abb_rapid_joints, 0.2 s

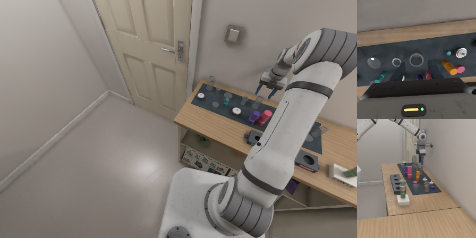R joints 17 43 82 0 55 0, 660 -177 978, 0 1 -100, -29 -96 -1, 60. Torso joints 549. Base. Camera -7 166 1569, 55 12 -83, 22 -98 0
MoveAbsJ [16.6,43.3,82.0,0.4,54.7,-0.2], vmax, fine, tool0;
g_MoveTo 60.3;
Set_torso [549.0];
Set_base [0.0,0.0,0.0];

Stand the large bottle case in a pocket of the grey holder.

MoveAbsJ [16.6,44.1,82.2,0.4,53.7,-0.2], vmax, fine, tool0;
